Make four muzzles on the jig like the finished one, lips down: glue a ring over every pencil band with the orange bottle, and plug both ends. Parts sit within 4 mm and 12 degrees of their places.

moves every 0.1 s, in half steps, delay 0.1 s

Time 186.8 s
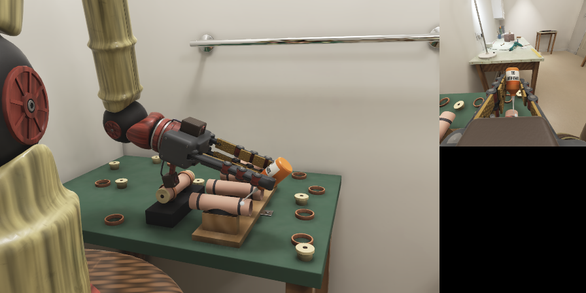C515 R517553399589529465463500407030e454435385

R507504512
R508500518
R512496528
R520496546
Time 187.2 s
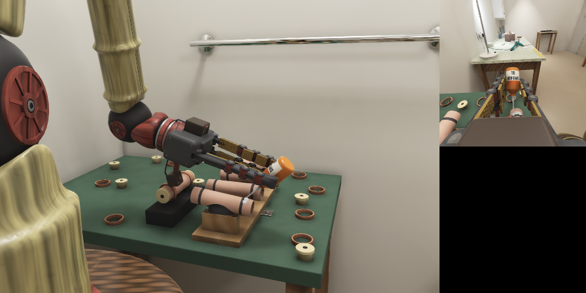C515 R518554403589529465463500407030e455437387

R527500558
R525500555
R518498538
R510494522
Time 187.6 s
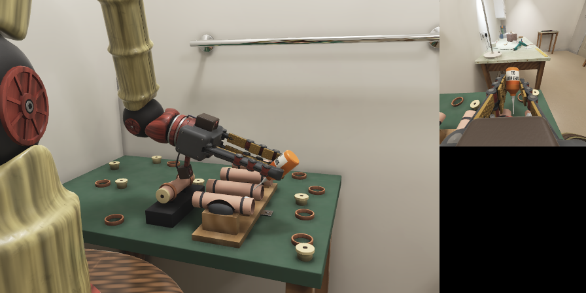C515 R522554412589529464463500407030e457440391

R506490515
R505492513
R505496513
R505500513
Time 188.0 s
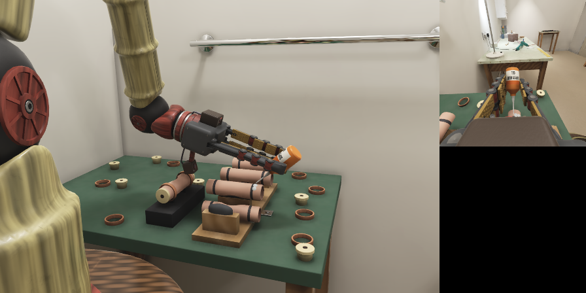C515 R524553418589529465463500407030e458440392

R506502515
R508500518
R510494522
R506480515
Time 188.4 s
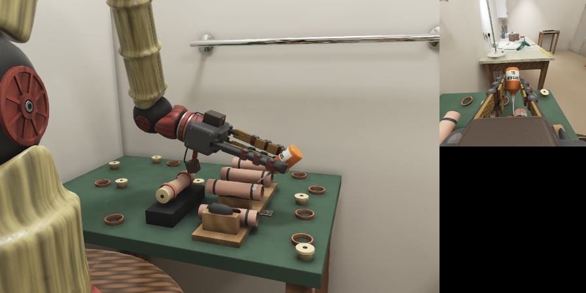C515 R526554421589529465463500407030e459442394

R503472505
R501476497
hold
hold
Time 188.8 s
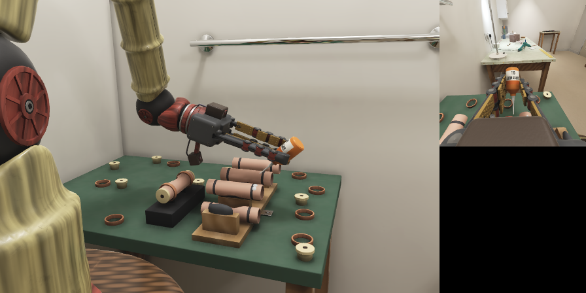C515 R527550424589529465463500407030e459440393

hold
R499492498
R495486496499500498500
R491486493
